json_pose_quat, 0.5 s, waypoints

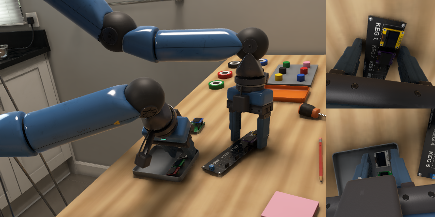R 502 108 23, 7 55 -83, 99 -13 0, 35. L 645 187 16, -6 -13 -99, 89 -46 0, 62. Camera 734 -580 433, -33 86 -38, 94 30 -14
{"right": {"position": [0.502, 0.108, 0.023], "rotation": [0.193, -0.720, -0.629, -0.220], "gripper": 0.035}, "left": {"position": [0.645, 0.187, 0.016], "rotation": [0.040, 0.851, 0.520, -0.061], "gripper": 0.062}}

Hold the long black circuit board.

{"right": {"position": [0.502, 0.108, 0.039]}, "left": {"position": [0.645, 0.187, 0.031]}}
